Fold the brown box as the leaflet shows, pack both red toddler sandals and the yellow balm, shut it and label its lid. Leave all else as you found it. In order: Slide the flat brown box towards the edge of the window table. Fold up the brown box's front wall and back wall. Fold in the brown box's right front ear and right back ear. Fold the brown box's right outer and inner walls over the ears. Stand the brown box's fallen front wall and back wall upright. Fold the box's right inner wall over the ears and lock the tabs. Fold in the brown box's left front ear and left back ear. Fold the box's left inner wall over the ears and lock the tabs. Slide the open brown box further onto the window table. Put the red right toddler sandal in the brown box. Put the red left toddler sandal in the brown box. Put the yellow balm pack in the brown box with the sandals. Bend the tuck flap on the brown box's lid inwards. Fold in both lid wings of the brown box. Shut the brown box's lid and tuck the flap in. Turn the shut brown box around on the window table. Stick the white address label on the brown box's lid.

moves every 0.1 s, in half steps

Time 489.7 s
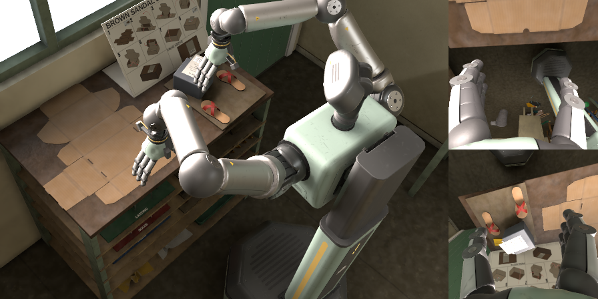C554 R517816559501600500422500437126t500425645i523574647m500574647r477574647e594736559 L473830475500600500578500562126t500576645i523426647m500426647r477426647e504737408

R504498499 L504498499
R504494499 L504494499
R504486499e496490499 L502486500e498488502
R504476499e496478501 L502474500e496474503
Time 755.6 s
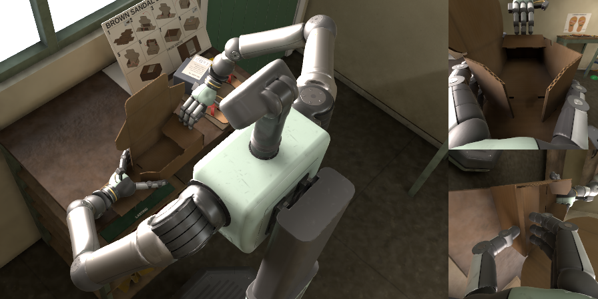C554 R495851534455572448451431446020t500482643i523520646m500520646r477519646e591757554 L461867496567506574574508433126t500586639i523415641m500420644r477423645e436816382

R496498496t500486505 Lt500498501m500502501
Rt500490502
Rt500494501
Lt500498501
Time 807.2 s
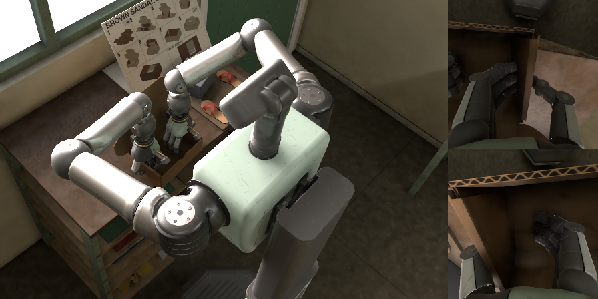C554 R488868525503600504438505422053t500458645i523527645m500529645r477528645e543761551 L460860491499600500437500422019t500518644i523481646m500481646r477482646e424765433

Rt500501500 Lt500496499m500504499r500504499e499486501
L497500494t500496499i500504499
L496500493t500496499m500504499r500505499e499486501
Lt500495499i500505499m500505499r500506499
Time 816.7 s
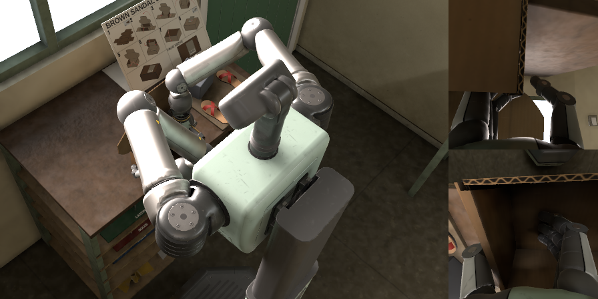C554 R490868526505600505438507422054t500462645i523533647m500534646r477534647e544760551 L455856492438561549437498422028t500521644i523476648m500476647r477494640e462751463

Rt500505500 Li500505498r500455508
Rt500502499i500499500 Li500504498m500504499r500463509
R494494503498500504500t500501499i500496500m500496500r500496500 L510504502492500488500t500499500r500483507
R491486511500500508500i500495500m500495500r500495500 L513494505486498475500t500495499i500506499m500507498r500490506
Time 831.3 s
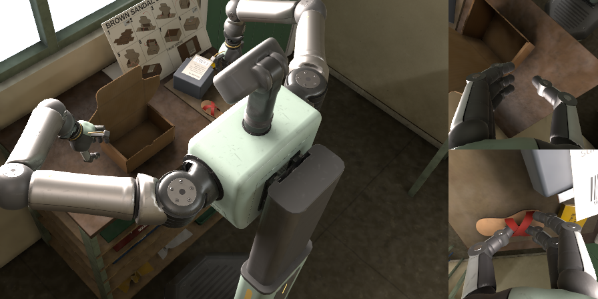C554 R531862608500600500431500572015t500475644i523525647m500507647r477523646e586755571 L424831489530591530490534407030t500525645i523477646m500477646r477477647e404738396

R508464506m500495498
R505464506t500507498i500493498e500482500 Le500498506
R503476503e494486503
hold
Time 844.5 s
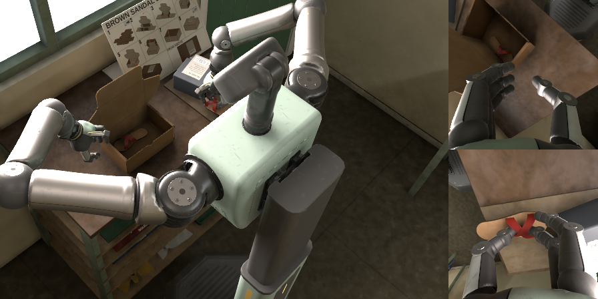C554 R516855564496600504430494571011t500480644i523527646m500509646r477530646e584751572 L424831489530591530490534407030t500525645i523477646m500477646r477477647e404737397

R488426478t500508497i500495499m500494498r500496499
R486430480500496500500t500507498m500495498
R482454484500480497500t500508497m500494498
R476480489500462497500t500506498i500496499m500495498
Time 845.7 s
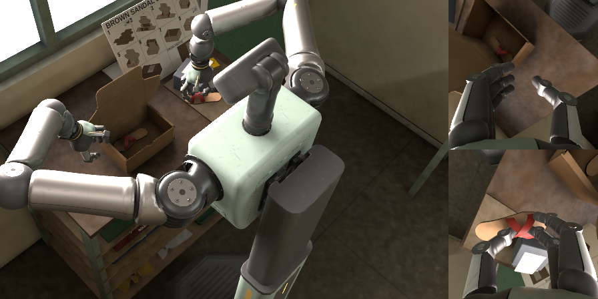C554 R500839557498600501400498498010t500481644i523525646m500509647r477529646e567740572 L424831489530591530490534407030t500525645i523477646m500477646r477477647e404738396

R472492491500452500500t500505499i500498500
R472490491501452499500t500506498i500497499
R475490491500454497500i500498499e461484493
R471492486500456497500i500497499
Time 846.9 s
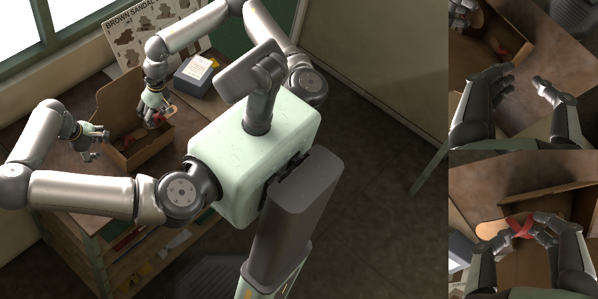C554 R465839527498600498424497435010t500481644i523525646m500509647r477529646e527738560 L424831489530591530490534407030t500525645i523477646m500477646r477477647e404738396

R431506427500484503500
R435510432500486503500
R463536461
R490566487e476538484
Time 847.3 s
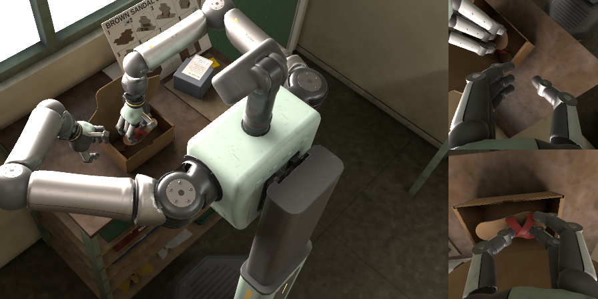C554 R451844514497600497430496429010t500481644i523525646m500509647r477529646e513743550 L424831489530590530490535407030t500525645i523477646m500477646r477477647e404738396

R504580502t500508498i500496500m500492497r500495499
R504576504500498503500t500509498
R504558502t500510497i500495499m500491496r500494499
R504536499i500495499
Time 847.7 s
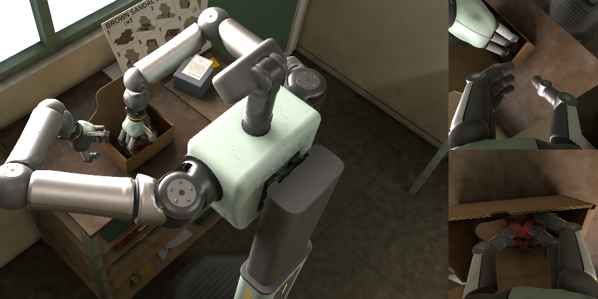C554 R452860514497600496431495428010t500482644i523525646m500509647r477529646e511752548 L424831489530591530490534407030t500525645i523477646m500477646r477477647e404738396

R503526500t500508497m500491497
R504524502t500506498i500497499m500492497r500496499
R503514500
R503504500
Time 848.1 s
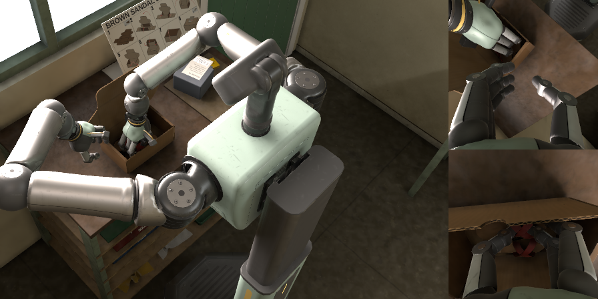C554 R452865514496600497431495428010t500481644i523525646m500508647r477528646e511756548 L424831489530590530490535407030t500525645i523477646m500477646r477477647e404738396

Rt500508498
Ri500497500m500494498r500496500
Rt500506498i500498500m500495498r500497500
Rt500502499i500499500m500498499r500499500
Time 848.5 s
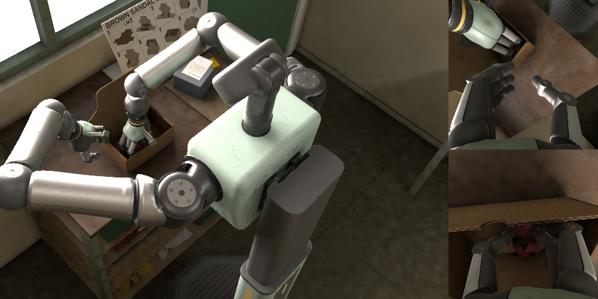C554 R452865514496600496431495428010t500480645i523525646m500508647r477529646e511756548 L424831489530590530490535407030t500525645i523477646m500477646r477477647e404738396

Rt500500499i500501500m500501500r500500499
Rt500499500r500501500
Ri500502500m500501500r500501500
Rt500499500m500501500r500501500
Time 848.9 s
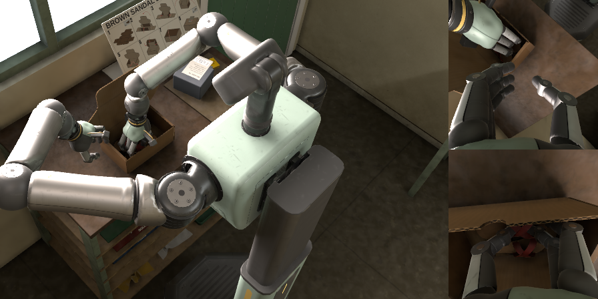C554 R452865514496600496431495428013t500478645i523526646m500509647r477530646e511756548 L424831489530590530490535407030t500525645i523477646m500477646r477477647e404738396

Rt500497500i500504500m500503500r500503500
Rt500491500i500509500m500510499r500507500
Rt500486500i500514501m500515499r500511501
Rt500482500i500513501m500520500r500512501
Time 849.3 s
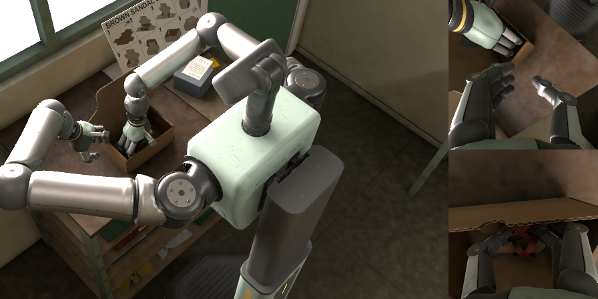C554 R452865514496600497431495428032t500470645i523536646m500519646r477537646e511756548 L424831489530590530490535407030t500525645i523477646m500477646r477477647e404738396

Rt500485499i500507500m500518500
Rt500494500i500502500r500504500
R503494500t500501500i500498500r500501500
R503470500m500503500r500498500
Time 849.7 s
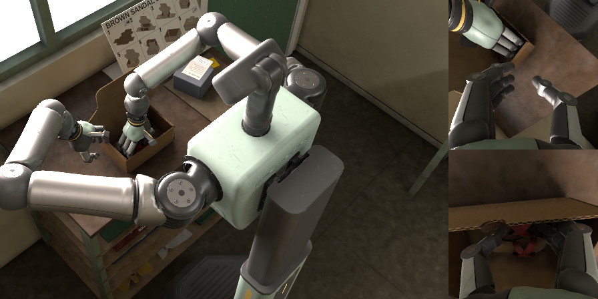C554 R452864514496600497431495428055t500461645i523539647m500534646r477543647e511756548 L424831489530590530490535407030t500525645i523477646m500477646r477477647e404738396

R503442500i500497500r500497500e503460506
R504410499i500497500r500497500
R508394503499504499500t500497500i500501500m500504500r500501500
R535424531500518497500t500494500i500504500m500506500r500504500
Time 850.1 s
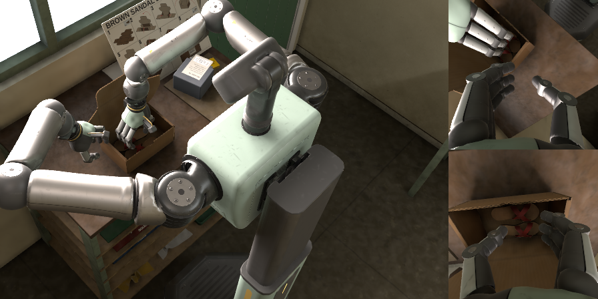C554 R452847514496600496430495429055t500463645i523537647m500535647r477541647e513744550 L424831489530590530490535407030t500525645i523477646m500477646r477477647e404737397

R562466560500532497500i500504500r500503500
R574486573500540497500t500496500r500501500e574490552
R576488574500542497500r500499500
R574488570500542497500r500498500
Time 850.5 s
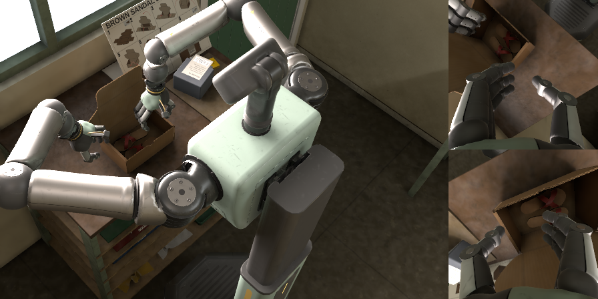C554 R466842529497600498413496451065t500458645i523541647m500540647r477544647e529741561 L424831489530591530490534407030t500525645i523477646m500477646r477477647e404738397

R574488570503542497500r500497500
R574488570503540497500r500498500e576496530
R576488571500540497500e579480525
R574488573500540497500e574474518
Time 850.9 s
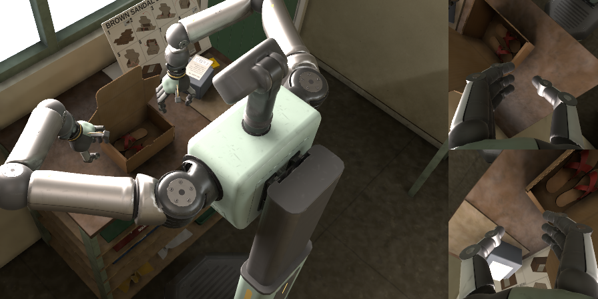C554 R484839547499600500401499484065t500458645i523541647m500540647r477541647e548739568 L424831489530590530490535407030t500525645i523477646m500477646r477477647e404737396

R570488574500540497500e570484513
R558492591500546497500e562496510
R544496610501552499500
R536500617500552500500
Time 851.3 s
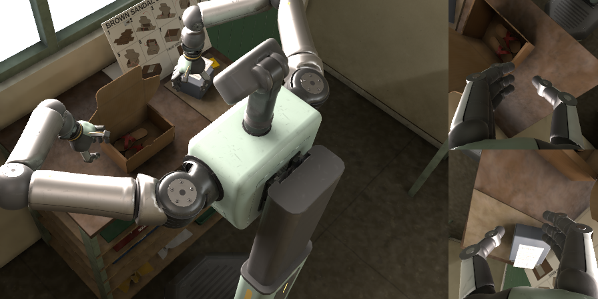C554 R495838565500600500401500516065t500458645i523541647m500540647r477541647e563738571 L424831489530590530490535407030t500525645i523477646m500477646r477477647e404738396

R536500620500552500500
R538500621501554499500
R536498620503554500500e504508502
R536498617501552501500e496508501
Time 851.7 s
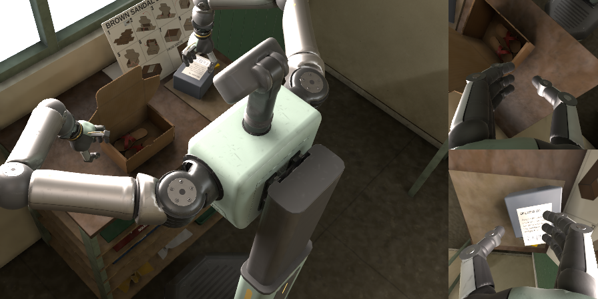C554 R502838592500600500416500554065t500458645i523541647m500540647r477541647e568740572 L424831489530591530490534407030t500525645i523477646m500477646r477477647e404738396

R536498617501552501500e482512501
R538500618501552499500e466512499
R537504611503548500500
R544526585503530500500
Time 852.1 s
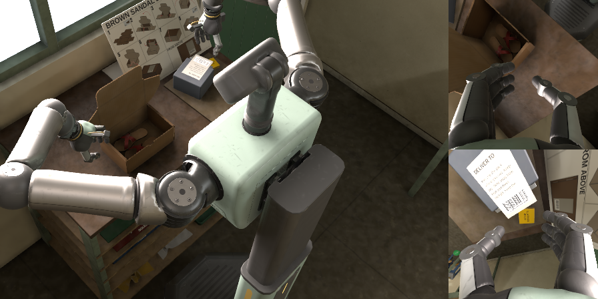C554 R511840621500600500445500584065t500458645i523541647m500540647r477541647e563743572 L424831489530591530490534407030t500525645i523477646m500477646r477477647e404738396

R551546548
R536534521
R514510503
hold
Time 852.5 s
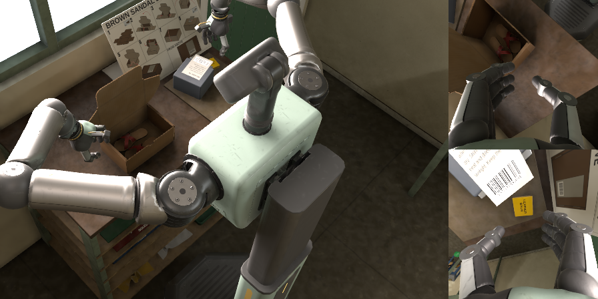C554 R517846626500600500446500584065t500458645i523541647m500540647r477541647e563748572 L424831489530591530490534407030t500525645i523477646m500477646r477477647e404737396

hold
hold
hold
R497524494
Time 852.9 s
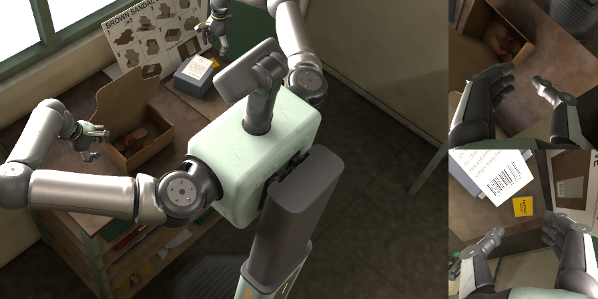C554 R517847626500600500446500584065t500458645i523541647m500540647r477541647e563748572 L424831489530591530490534407030t500525645i523477646m500477646r477477647e404738396

R493550490500498500500
R490562490
R489558491501496501500
R493548493
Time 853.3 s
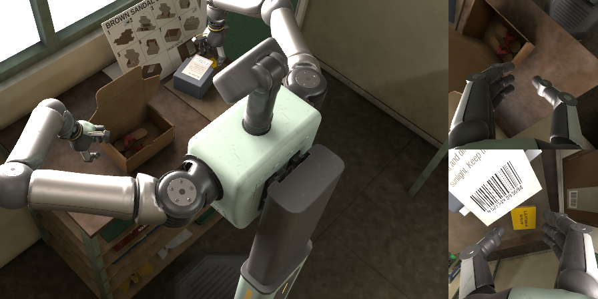C554 R515860624500600500444500583065t500458645i523541647m500540647r477541647e560755572 L424831489530591530490534407030t500525645i523477646m500477646r477477647e404738396

R497534494
R497528494
R499526496t500502500i500498500m500498500r500498500
R499516496t500505500i500495500m500495500r500495500
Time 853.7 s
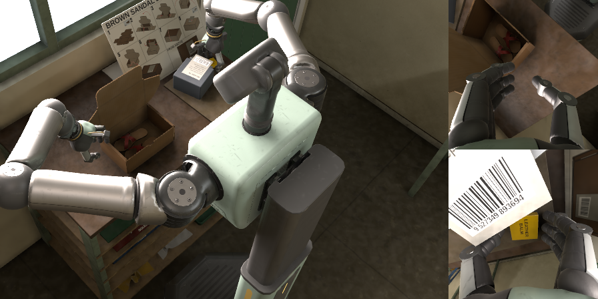C554 R514867623500600500444500583064t500458645i523540647m500540647r477541647e557760571 L424831489530591530490534407030t500525645i523477646m500477646r477477647e404738396

Rt500509500i500491500m500491500r500491500
Rt500511500i500489500m500489500r500489500
Rt500502500i500499500m500499500r500499500
Rt500507499i500497500m500497500r500497500
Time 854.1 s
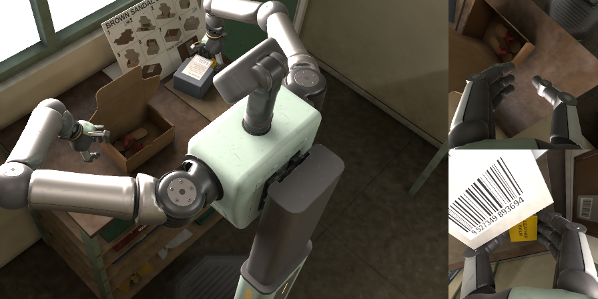C554 R514867623500600500444500583049t500466645i523532647m500532647r477532647e557760571 L424831489530591530490534407030t500525645i523477646m500477646r477477647e404738396

Rt500511498i500495499m500495499r500495499
Rt500514497i500492499m500492499r500492499
hold
Rt500513497i500492499m500491499r500492499
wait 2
Rr500493499
hold
R503496497
hold
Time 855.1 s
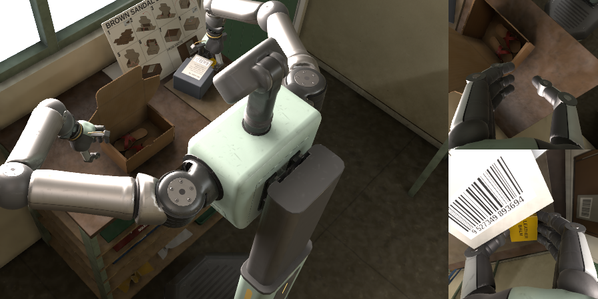C554 R514867623500600500444500583045t500468645i523531647m500531647r477531647e557760571 L424831489530591530490534407030t500525645i523477646m500477646r477477647e404738396

hold
R502498496
hold
R502496496
R503490497
R504482499
R504480499
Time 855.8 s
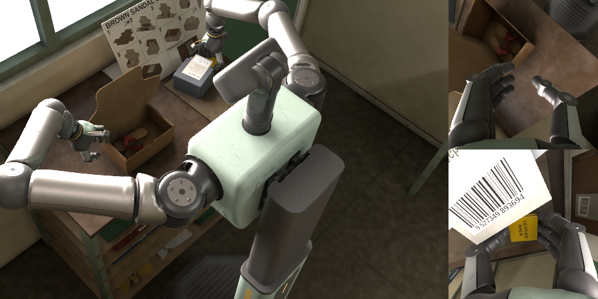C554 R514866623500600500444500583045t500468645i523531647m500531647r477531647e558759571 L424831489530591530490534407030t500525645i523477646m500477646r477477647e404738396

R504480499
hold
R501494499
hold
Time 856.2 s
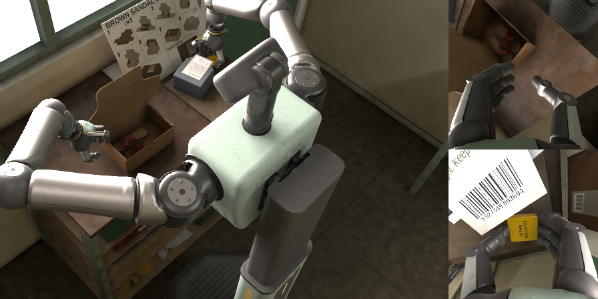C554 R515863624500600500444500583045t500468645i523531647m500531647r477531647e559758572 L424831489530591530490534407030t500525645i523477646m500477646r477477647e404738396

hold
R506456497
R511416497
R513400499
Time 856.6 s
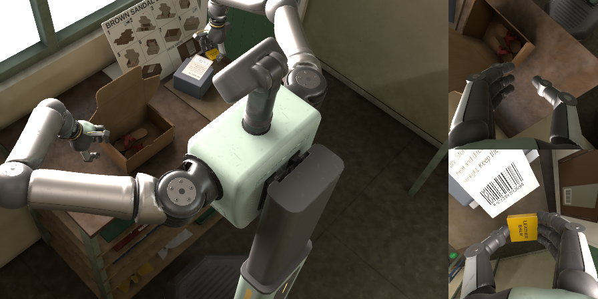C554 R516852624500600501444499583045t500468645i523531647m500531647r477531647e563753572 L424831489530591530490534407030t500525645i523477646m500477646r477477647e404738396

R510408490e516450499 L500498497500498497500
R491442459499498499500 L489496497500484486500
R475480424499494499500 L479494495502470473500
R466496409499492499500 L475494494505466468500
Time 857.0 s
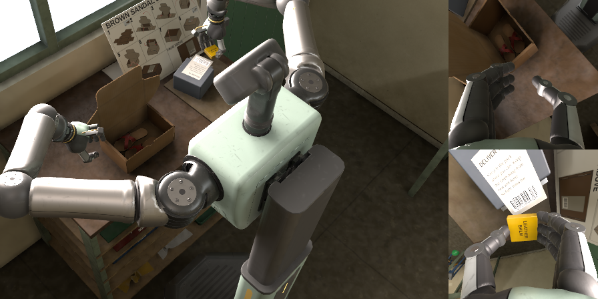C554 R514842616500600500442500581045t500468645i523531647m500531647r477531647e570745572 L422830489535587534505535406030t500525645i523477646m500477646r477477647e404741393

R466496406500492500500 L473494492507464466500
R467496404500492500500e503494500 L475494491504464466500e501526463
R469496409500492500500e493496501 L476494492504464466500e504522466
R467498410497492500500e483498500 L476494495504464466500
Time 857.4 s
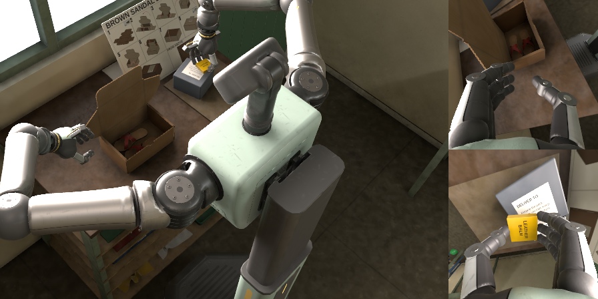C554 R506841596500600501437499578045t500468645i523531647m500531647r477531647e572744572 L416829488545575548539532414030t500525645i523477646m500477646r477477647e405747383

R467500407497492500500e477500499 L478496494504464466500
R466496409500492500500e479502501 L478494494504464466500
R467496407500492500500e469500499 L478492494505464468500
R469498406499492501500e460488496 L479494492505464468500
